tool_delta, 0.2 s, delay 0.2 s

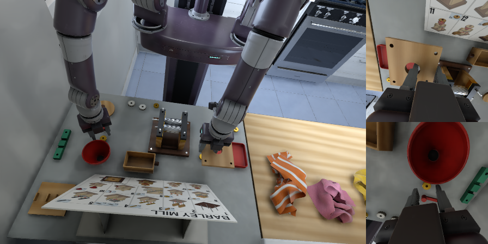R -223 664 358, -1 100 0, -89 0 -45, 44. L 177 576 282, 0 100 -1, -100 0 5, 43. Base. Camera 716, 12 83 55, 99 -15 0

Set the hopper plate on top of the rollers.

R500500500 L459580460500499500460 B500500500
